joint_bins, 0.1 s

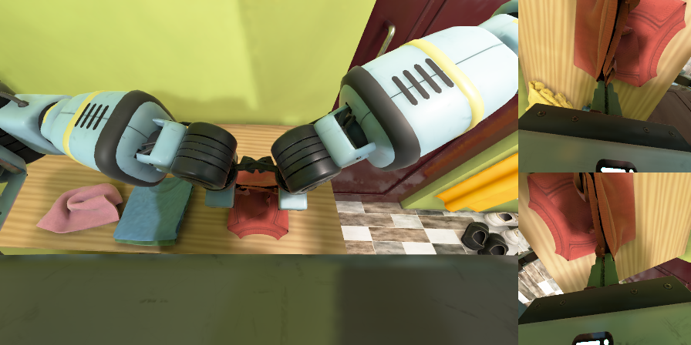R joints 142 17 -118 130 81 -66 25, 382 -64 106, 30 -3 -95, 95 -3 30, 4. L joints 115 27 -93 131 71 -92 13, 387 71 106, 30 0 -95, -95 3 -30, 3. Torso joints 419. Base. Head 0 56. Camera 179 0 484, 56 0 -83, 0 -100 0

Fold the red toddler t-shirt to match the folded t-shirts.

125 124 126 133 120 126 139 14 127 127 122 134 122 128 136 1 128 128 128 128 128 128
